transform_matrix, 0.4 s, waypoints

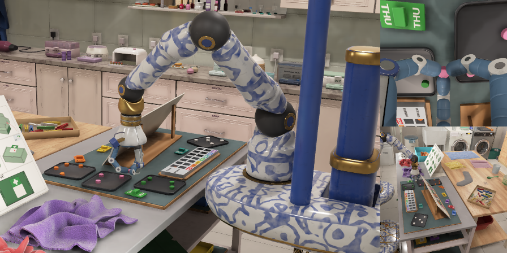R 443 130 50, 0 1 -100, 87 -50 -1, 9, tips 0 -12 131, 11 6 131, -11 6 131. Base. Camera -312 1440 608, 39 -88 -26, -91 -41 4
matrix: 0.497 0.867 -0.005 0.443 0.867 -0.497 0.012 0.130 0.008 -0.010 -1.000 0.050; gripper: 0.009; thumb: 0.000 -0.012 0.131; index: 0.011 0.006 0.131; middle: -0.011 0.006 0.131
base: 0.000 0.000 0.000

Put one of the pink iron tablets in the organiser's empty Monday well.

matrix: 0.497 0.867 -0.011 0.373 0.868 -0.497 0.007 0.061 0.001 -0.013 -1.000 0.056; gripper: 0.000; thumb: 0.000 -0.006 0.127; index: 0.002 0.001 0.125; middle: -0.002 0.001 0.125
